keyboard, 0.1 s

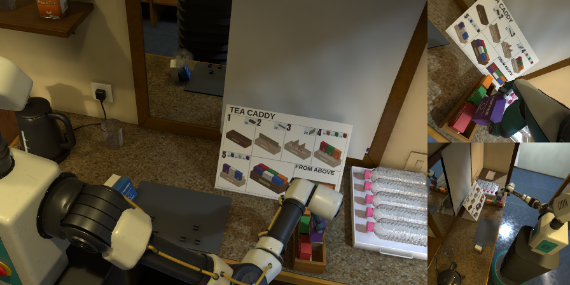R 333 1054 821, 20 98 -2, 11 -1 99, 59, tips 15 9 124, 24 84 125, 6 83 126, -10 42 56, -22 42 51. Base. Camera 1230, 2 68 73, 100 -3 0

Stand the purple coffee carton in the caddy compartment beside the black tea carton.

> a1 r1 s1 x15 B -3 -2 -0.6
